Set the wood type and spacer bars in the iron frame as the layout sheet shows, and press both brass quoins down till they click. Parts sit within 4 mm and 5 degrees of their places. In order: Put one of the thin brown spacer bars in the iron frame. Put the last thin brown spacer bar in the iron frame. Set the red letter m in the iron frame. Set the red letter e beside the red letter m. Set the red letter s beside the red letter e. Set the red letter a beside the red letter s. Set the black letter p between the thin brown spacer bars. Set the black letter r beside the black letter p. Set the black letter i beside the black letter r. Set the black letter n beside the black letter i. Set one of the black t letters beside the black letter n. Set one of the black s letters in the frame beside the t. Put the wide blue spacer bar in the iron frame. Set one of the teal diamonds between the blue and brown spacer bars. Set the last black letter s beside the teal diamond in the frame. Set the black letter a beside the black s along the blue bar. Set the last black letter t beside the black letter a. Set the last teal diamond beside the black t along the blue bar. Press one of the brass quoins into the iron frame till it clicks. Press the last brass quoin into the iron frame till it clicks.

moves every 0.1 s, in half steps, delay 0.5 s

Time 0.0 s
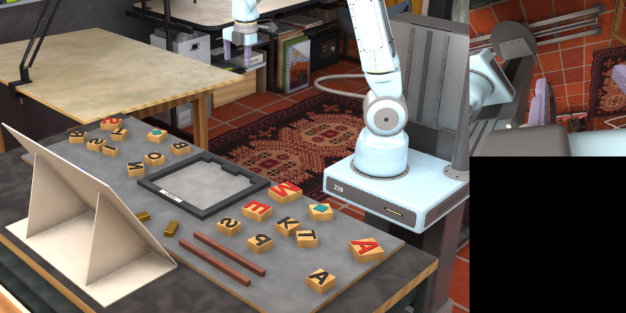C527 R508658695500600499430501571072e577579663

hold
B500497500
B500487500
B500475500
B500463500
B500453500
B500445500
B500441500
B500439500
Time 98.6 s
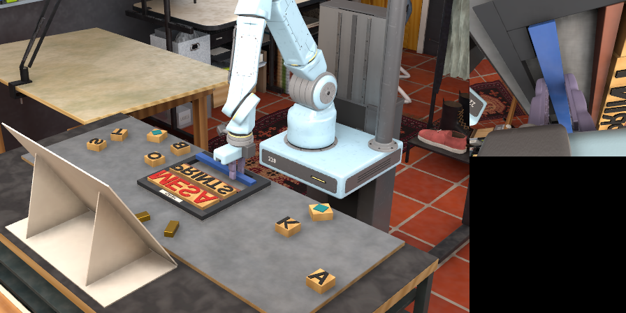C527 R502712627498600503428500430019e519591665

R501502502
hold
hold
R501502502500500500538
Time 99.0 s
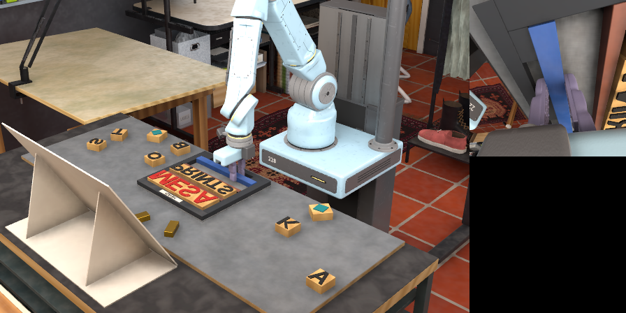C527 R503713628500600500428500430019e517592666

hold
hold
hold
hold
hold
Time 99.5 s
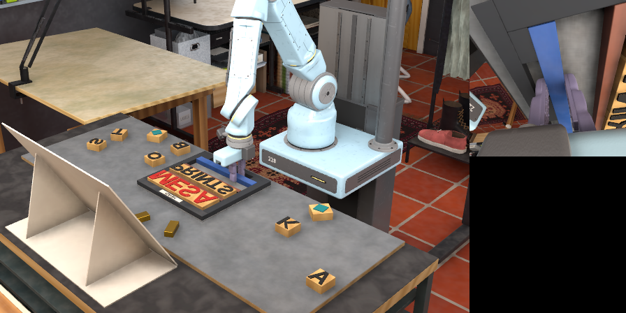C527 R503714628500600500428500430021e517592666

hold
hold
R500498500500500500495
hold
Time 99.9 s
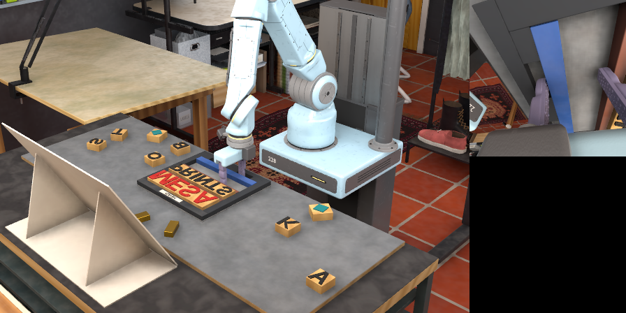C527 R503714628500600500428500430057e517592666

R500500500
hold
R500498500
R500490500
R502480500
R502470500
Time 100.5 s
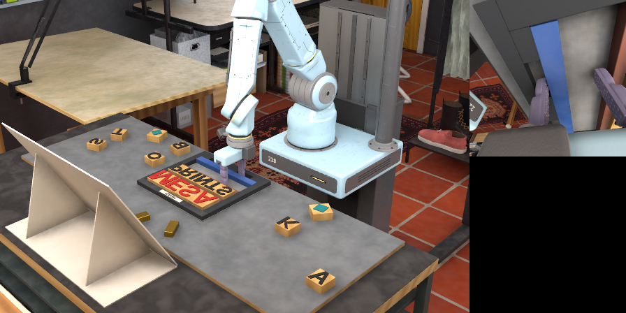C527 R503713628500600500428500430052e517592666

R505464497500496500500
R518464484500488500500
R537470465500478498503
R561482442500464498500
R576494427500454500500
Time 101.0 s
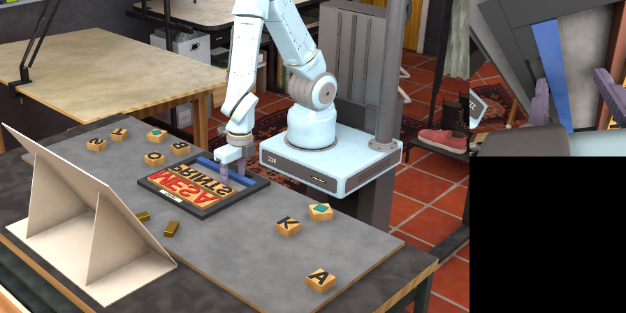C527 R503711628500600500428500430052e518590667

R584500421500450500500
R587500420500448500500
R587500420498448500500
R588500420498448500500
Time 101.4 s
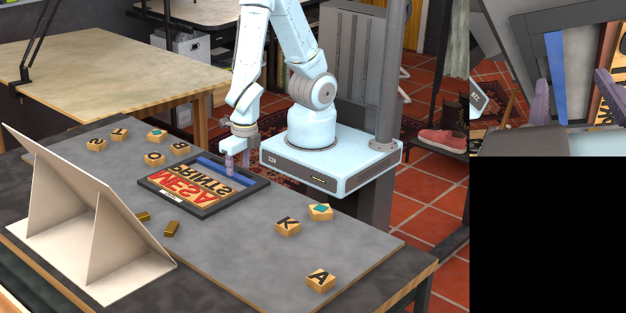C527 R509703623501600500438501422055e524588669

R581502426500452500500
R571504434500458500500
R552508453500468498500
R531510472499482498500
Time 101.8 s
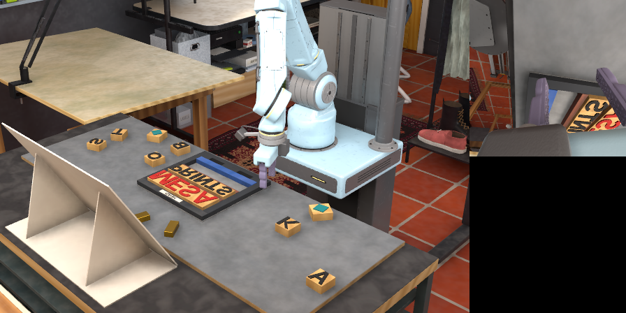C527 R528703605500600501473501404055e527591658

R513506487498492500500
hold
hold
hold
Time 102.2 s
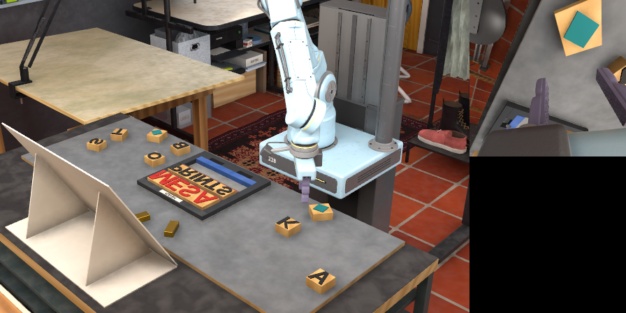C527 R545704590501600501507501400055e529597646

hold
R510512500
R520526501
R518530500
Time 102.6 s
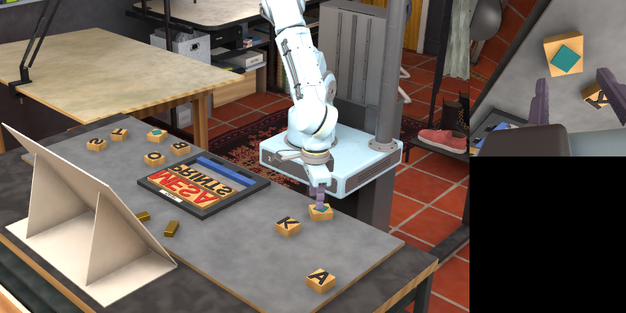C527 R547705588501600500513500401055e530598645

R511528498500500500460
R504516499500500500460
R500506498500500500460
R500500500500500500460
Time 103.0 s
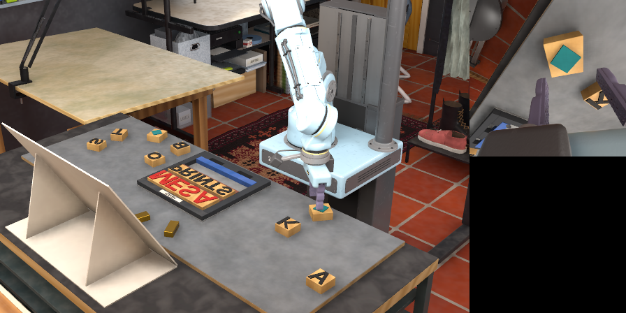C527 R549706588501600500513500401055e530599643

R500500500500500500490
R500500500500500500490
R500498500500500500490
R500484500
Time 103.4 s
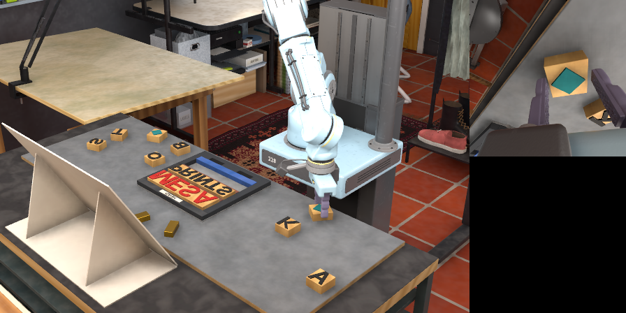C527 R551711588501600500513500401043e531601640

R498468501
R490456506500504500500
R480454516500508500500
R455466537500516500500
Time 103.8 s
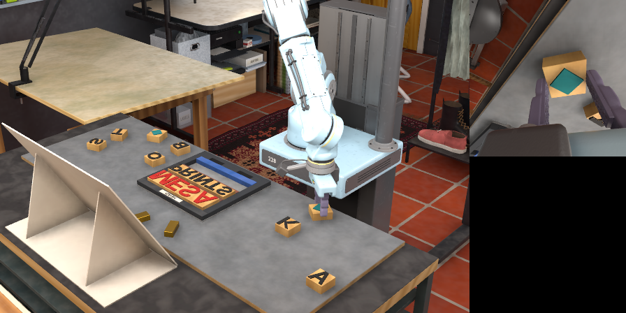C527 R551711588501600501513500401042e531601640

R430482555500524500500
R412492568500530500500
R409498573500534500500
R409500575500534500500
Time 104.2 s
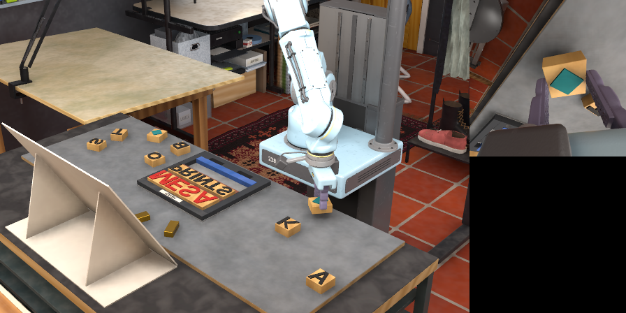C527 R549704589501600500511500401042e531596647

R407500575502532500500
R407500575502532500500
R407500575500534500500
R406500577500534500500
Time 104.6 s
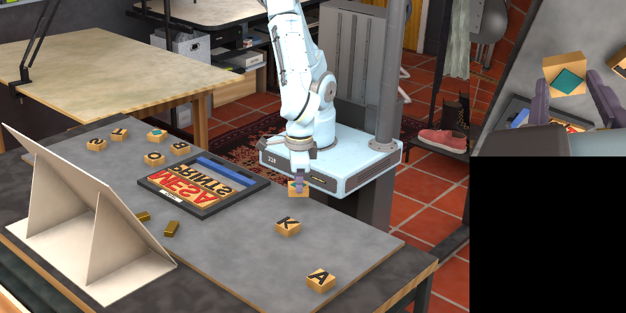C527 R534700601501600500492500400042e527590660

R407500575500532500500
R407500575502534500500
R407500575502534500500
R414502570500530500500
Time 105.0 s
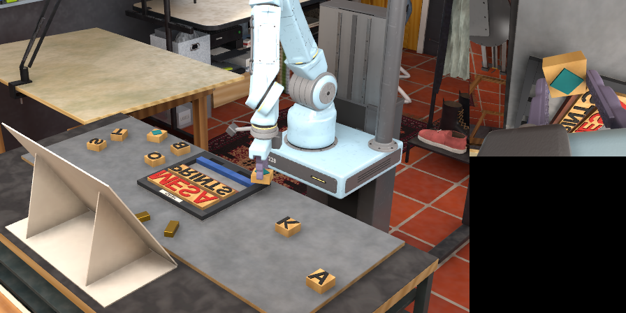C527 R513700617501600500467500406042e522587671

R420506563500528500500
R442510546500520502500
R465516527502512500500
R485510511502506500500
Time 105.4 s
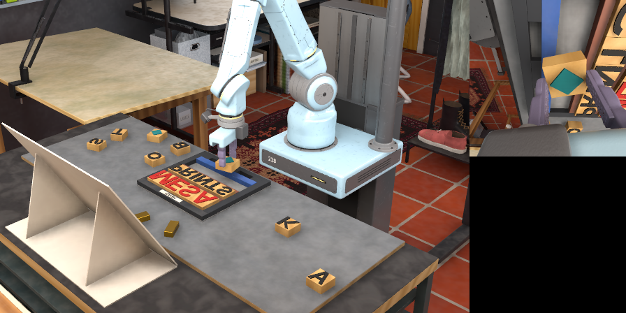C527 R493700634501600500443500418042e517587680

hold
hold
hold
R500508500
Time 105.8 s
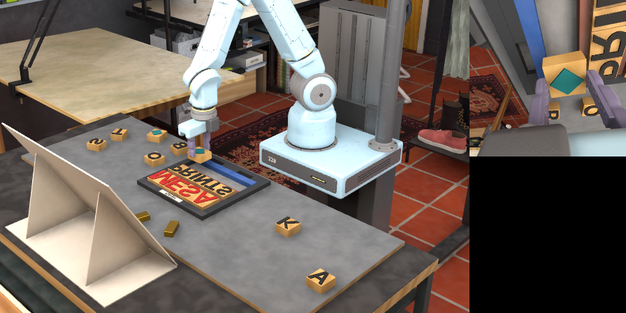C527 R478702646501600499429500429042e512589685

R502512500
R502516499
R502516500
R500516500
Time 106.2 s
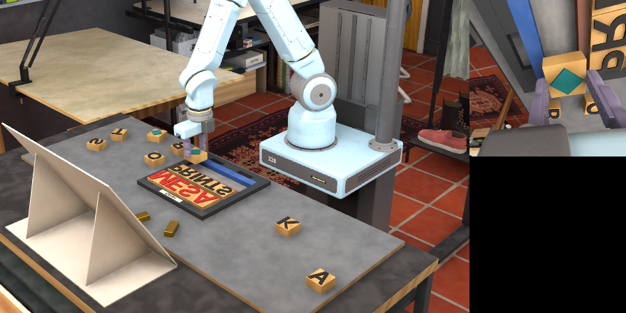C527 R476703646501600500428501430042e511589684

R500516500
R499516504
R497514505
R499510504
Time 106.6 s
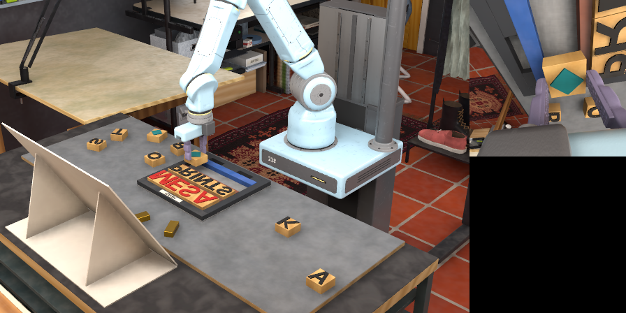C527 R477706646501600500428501430042e509590683

R500508502
R500504502500500500500
hold
hold
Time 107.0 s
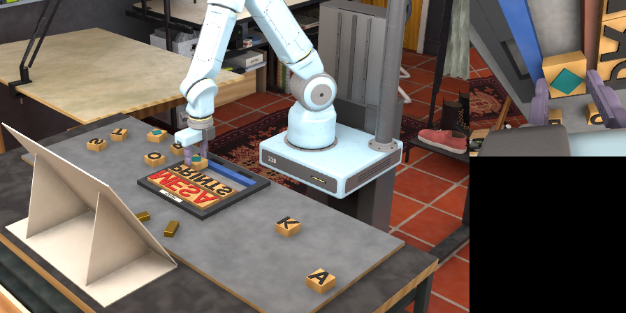C527 R477709647501600500428501430042e508591682

R500502502500500500510
R500502502500500500503
R500494500
R500480500
